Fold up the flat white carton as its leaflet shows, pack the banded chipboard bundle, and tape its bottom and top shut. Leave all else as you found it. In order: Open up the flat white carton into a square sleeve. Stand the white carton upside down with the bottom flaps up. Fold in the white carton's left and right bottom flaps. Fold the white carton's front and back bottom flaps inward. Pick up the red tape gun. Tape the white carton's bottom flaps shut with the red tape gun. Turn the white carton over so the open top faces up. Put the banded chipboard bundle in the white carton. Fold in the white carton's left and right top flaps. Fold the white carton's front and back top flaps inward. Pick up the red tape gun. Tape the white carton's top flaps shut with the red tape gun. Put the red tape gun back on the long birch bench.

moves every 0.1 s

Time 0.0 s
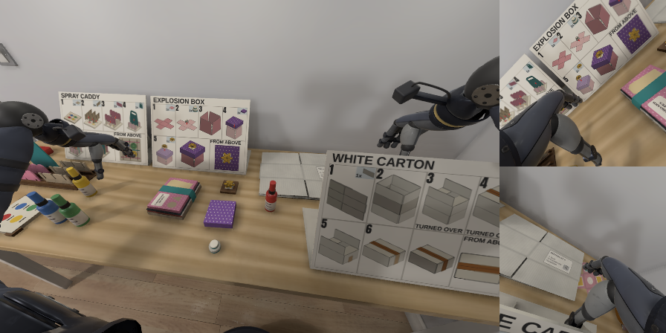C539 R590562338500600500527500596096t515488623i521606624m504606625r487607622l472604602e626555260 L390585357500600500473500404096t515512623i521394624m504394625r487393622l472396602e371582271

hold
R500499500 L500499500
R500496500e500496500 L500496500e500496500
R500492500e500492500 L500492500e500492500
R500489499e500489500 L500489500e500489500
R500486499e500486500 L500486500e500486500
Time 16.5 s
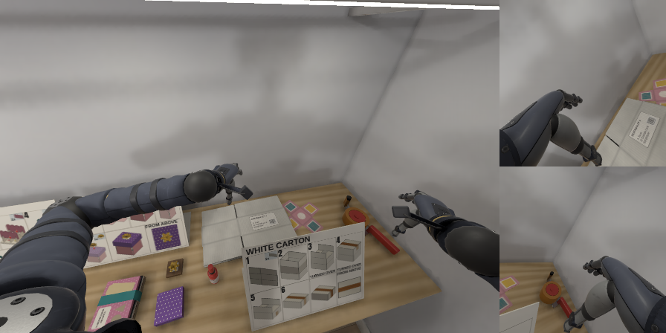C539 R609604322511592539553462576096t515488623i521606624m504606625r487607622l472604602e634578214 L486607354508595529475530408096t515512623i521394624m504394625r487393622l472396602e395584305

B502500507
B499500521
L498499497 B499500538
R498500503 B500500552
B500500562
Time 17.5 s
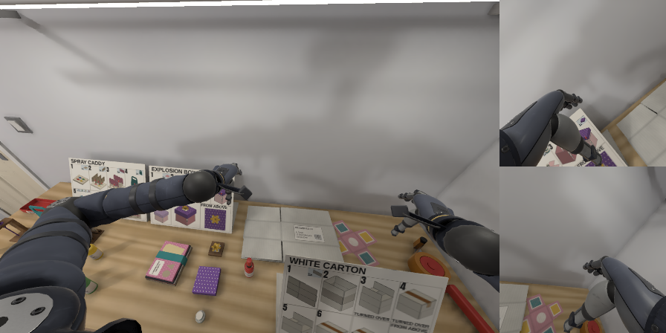C539 R609603323511591539553461575096t515488623i521606624m504606625r487607622l472604602e635578218 L485607354508595530475531408096t515512623i521394624m504394625r487393622l472396602e396584307

R501501500 B500500535
L501500500 B500500519
R502500498
L502499499
hold
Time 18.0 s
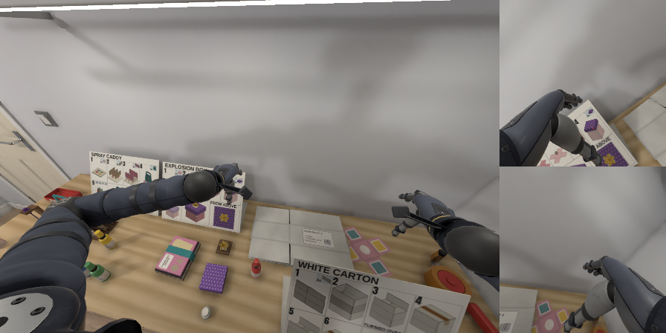C539 R609603323511591539553461576096t515488623i521606624m504606625r487607622l472604602e635578217 L485607354508595530475531408096t515512623i521394624m504394625r487393622l472396602e396584307

R500500500
hold
hold
hold
hold
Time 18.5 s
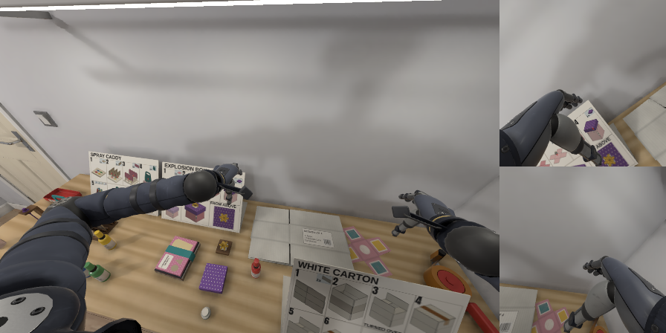C539 R609603323511591539553461576096t515488623i521606624m504606625r487607622l472604602e635578217 L485607354508595530475531408096t515512623i521394624m504394625r487393622l472396602e396584307

hold
hold
Re501496500
Re503488501
Re504484501
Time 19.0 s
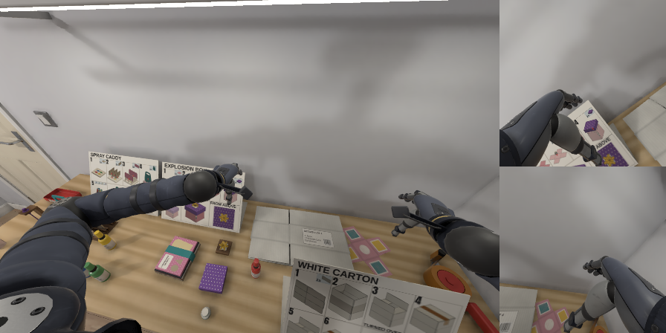C539 R609603323511591539553461576096t515488623i521606624m504606625r487607622l472604602e635576217 L485607354508595530475531408096t515512623i521394624m504394625r487393622l472396602e396584307

Re503484502
Re503485501
Re502487502
Re502488501
Re502487501
